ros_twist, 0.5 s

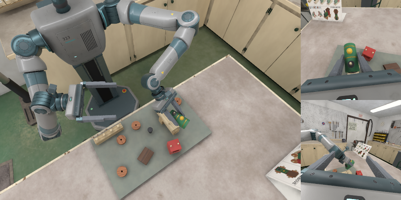R 590 -27 418, 48 87 -11, 87 -49 -5, 128. L 736 217 178, 64 23 -74, 35 -94 1, 49. Base. Camera 937 -64 1008, -40 24 -88, 55 83 -3

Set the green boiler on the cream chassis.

right_twist: {linear: {x: 0.000, y: 0.001, z: 0.000}, angular: {x: 0.00, y: 0.00, z: 0.00}}
right_gripper: {position: 0.128}
left_twist: {linear: {x: -0.180, y: -0.023, z: -0.052}, angular: {x: -0.01, y: -0.01, z: -0.54}}
left_gripper: {position: 0.039}
cmd_vel: {linear: {x: 0.000, y: 0.000}, angular: {z: 0.000}}
